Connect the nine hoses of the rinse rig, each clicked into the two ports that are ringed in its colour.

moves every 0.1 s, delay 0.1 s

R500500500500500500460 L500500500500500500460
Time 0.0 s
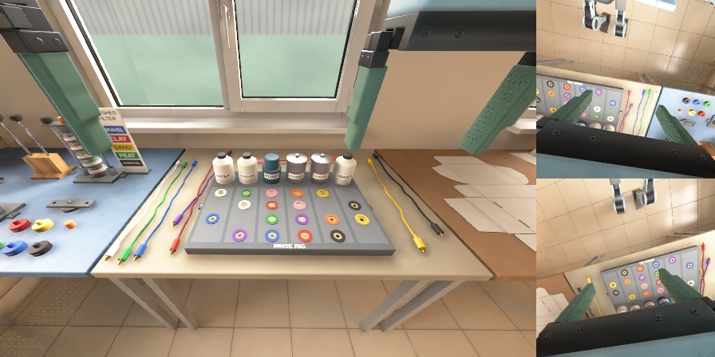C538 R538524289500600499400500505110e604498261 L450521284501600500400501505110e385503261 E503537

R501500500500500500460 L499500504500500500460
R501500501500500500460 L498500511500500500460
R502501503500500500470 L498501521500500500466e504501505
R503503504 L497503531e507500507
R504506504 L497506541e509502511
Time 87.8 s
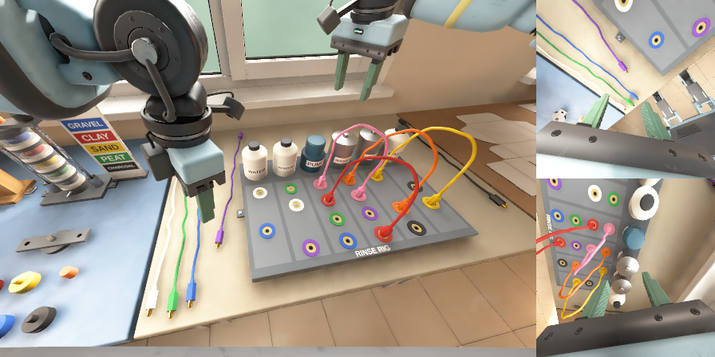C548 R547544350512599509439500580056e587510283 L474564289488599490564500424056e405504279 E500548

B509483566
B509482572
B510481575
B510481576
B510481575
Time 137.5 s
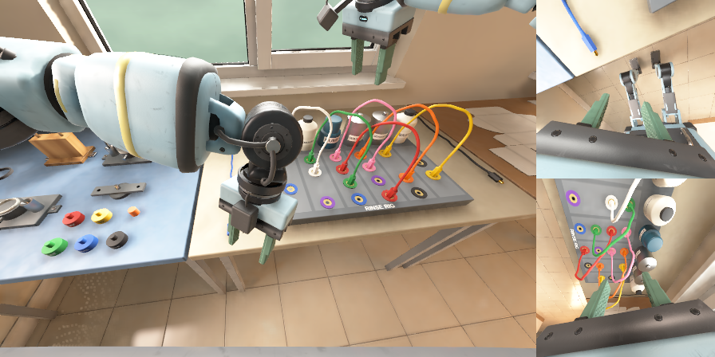C548 R556537355533593516457500590056e581506285 L494584277482593469587500450056e428516290 E500548

B524481550
B529477560
B533475567
B536473572
B537472575
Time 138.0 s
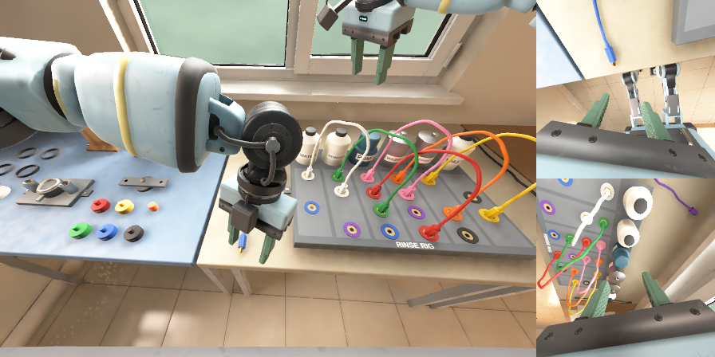C548 R556537355533593516457500590056e580506285 L494584277482593469587500450056e427516290 E500548

B537473575
L500500500 B535474572
B532476567
B529478560
B524481550
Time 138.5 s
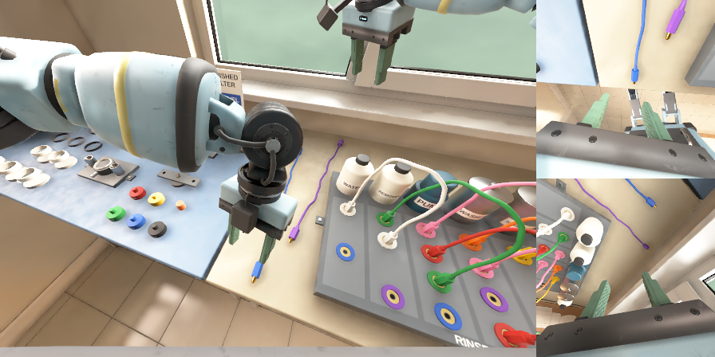C548 R556537355533593515457500590056e580506284 L494584277482593469587500450056e427516290 E500548

B518485539
B512490526
B506496512
hold
hold
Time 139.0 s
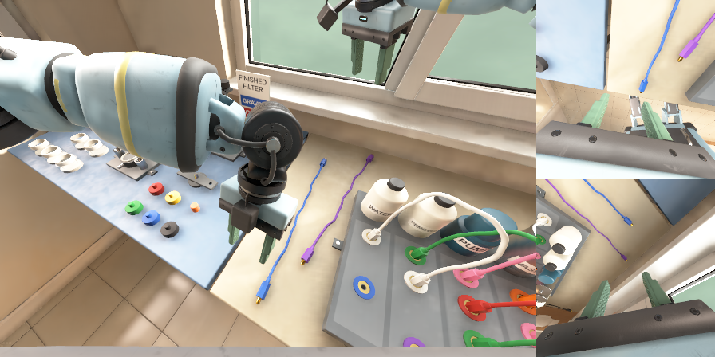C548 R556537355533593515457500590056e580506284 L494584277482593469587500450056e427516290 E500548

hold
hold
hold
hold
hold
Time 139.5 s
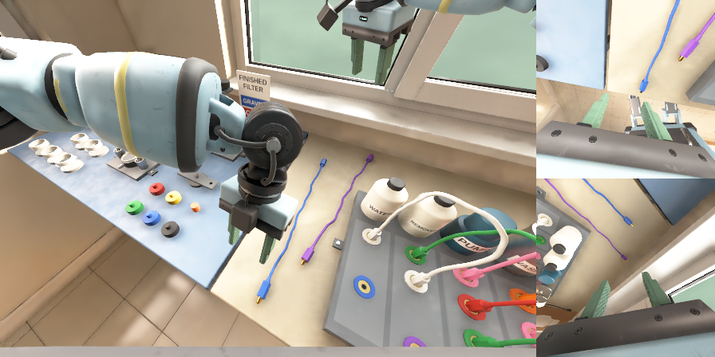C548 R556537355533593516457500590056e580506284 L494584277482593469587500450056e427516290 E500548

R499502502501498499500 L502500497499500501500
R497505505501496498500 L504501493498500501500
R495510508502493496500 L506502488496499502500
R492514511503491495500 L508503485495499503500
R490518511504488494500 L509504484493499504500
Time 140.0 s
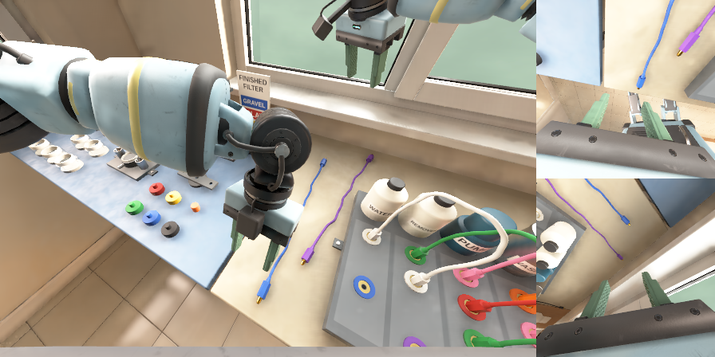C548 R555540358536591520450500587056e580507285 L496584273480592465587500451056e430517290 E500548

R490522511505486493500 L509505485492499504500
R492525509506486492500 L507505488492499504500
R494528506506486493500 L505505492492499504500
R495530503506485494500 L502506496492499504500
R497533501506485494500 L500507498491499505500
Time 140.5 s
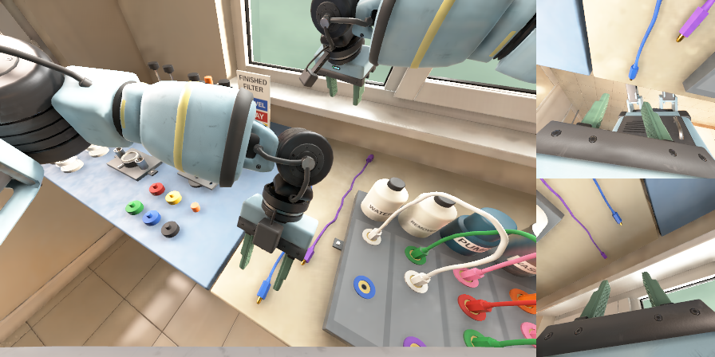C548 R550553362539583539430500571056e583511286 L500587266474584452588500452056e438522292 E500548

R497539501507486494500 L500508498492499504500
R498544501507487495500 L499509499493499504500
R498547500505490497500 L499510499494499503500
R499547499503493498500 L500510499496499502500
R500543499502495499500 L500509499498500501500
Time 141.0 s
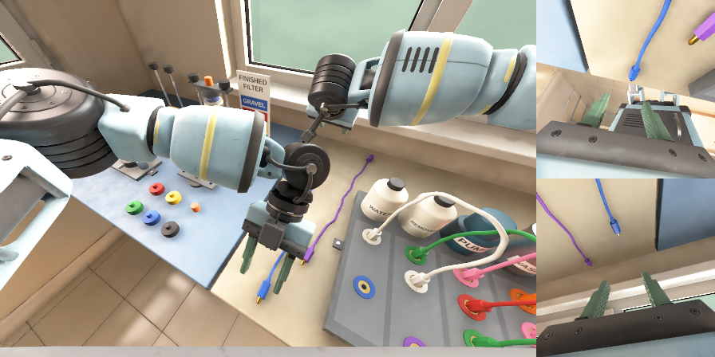C548 R549576362535574557415500553056e592520287 L499591266469574441589500454056e441529294 E500548

R500537500 L500507500499500501500
R500530500501499500500 L500506500
R500524500 L500505500
R500517500e497505502 L500503500
R500511500 L500502500
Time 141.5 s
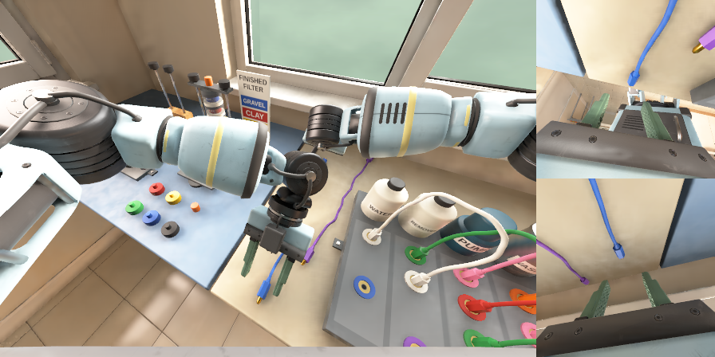C548 R549593362534573559413500550056e593529288 L499595266469573440589500454056e442532294 E500548

R500504500
hold
hold
R500505499500501500479 L501505500500500500477
R500511499 L502511500
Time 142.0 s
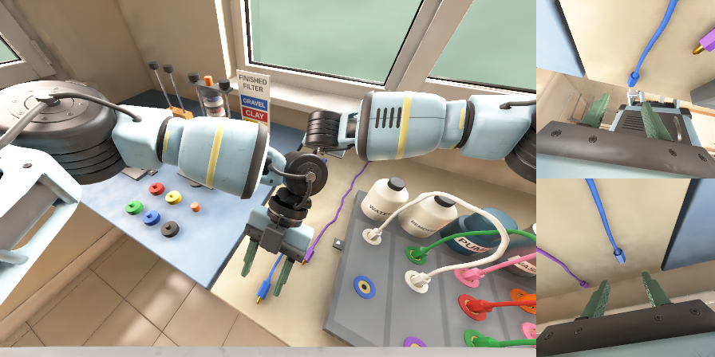C548 R549595362534573559413499550056e592530289 L499595266469573440589500454056e442532294 E500548

R500518499499501499500 L503516499
R500520499499502499500 L503518500500501500500
R499521499 L502519500e506509500
R500518500 L501517500e504507500
R500514499 L501513500e502506500
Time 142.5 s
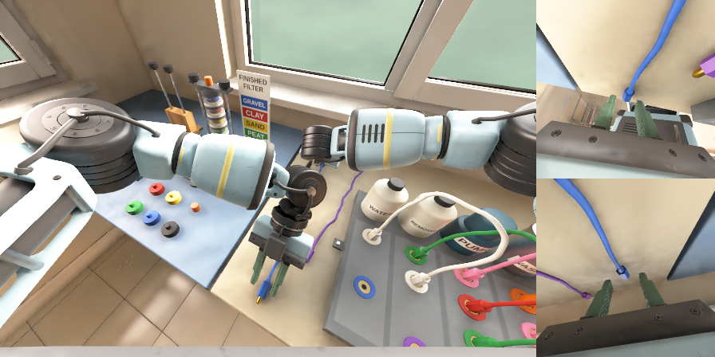C548 R549605362536573558415501552039e590535290 L501604265468573440589500454033e445538294 E500548

R500509499 L500509500e501505500
R499505500 L500505500e500502500
R500504500 L500503500
L500503500
hold
R500503500499500500465 L500503500500500500467
